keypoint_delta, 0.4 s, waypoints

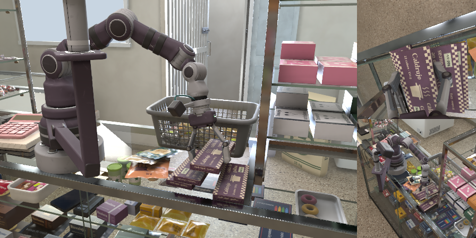R 66 280 579, 17 94 -30, -91 27 33, 63. Camera 343, 0 31 95, 100 0 0

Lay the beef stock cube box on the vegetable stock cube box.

R459518525490503504506497497
